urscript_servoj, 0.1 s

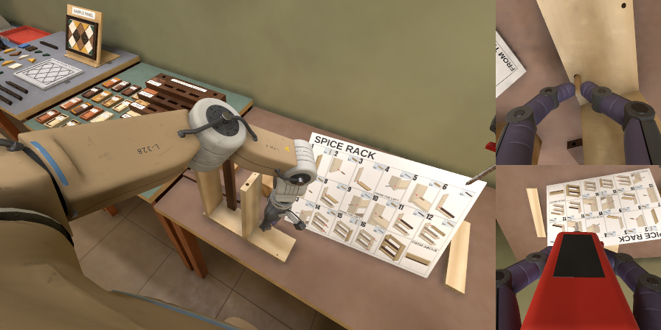R joints 142 7 -122 80 -70 41 76, 463 -152 506, 24 1 -97, 10 99 4, 34, tips 0 -27 145, 0 24 146. L joints 74 -3 -123 49 -61 3 132, 424 164 49, 1 12 -99, -96 28 3, 3, tips 0 10 146, 0 -10 147. Torso joints 625. Base. Camera 85 40 713, 57 35 -74, 52 -86 0
servoj([2.4708, 0.1185, -2.1331, 1.3938, -1.2147, 0.7188, 1.3269]) # right
rq_move(185) # right
set_thumb([0.000, -0.027, 0.145]) # right
set_index([0.000, 0.024, 0.146]) # right
servoj([1.2902, -0.0515, -2.1457, 0.8533, -1.0626, 0.0511, 2.3080]) # left
rq_move(249) # left
set_thumb([0.000, 0.010, 0.146]) # left
set_index([0.000, -0.010, 0.147]) # left
set_torso([0.625])
set_base([0.000, 0.000, 0.0000])

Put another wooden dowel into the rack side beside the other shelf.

servoj([2.4725, 0.1174, -2.1339, 1.3915, -1.2160, 0.7221, 1.3249]) # right
rq_move(216) # right
set_thumb([0.000, 0.012, 0.126]) # right
set_index([0.000, -0.028, 0.110]) # right
servoj([1.2788, -0.0585, -2.1521, 0.8314, -1.0537, 0.0553, 2.2984]) # left
rq_move(255) # left
set_thumb([0.000, 0.003, 0.143]) # left
set_index([0.000, 0.000, 0.142]) # left
set_base([0.000, 0.000, 0.0002])
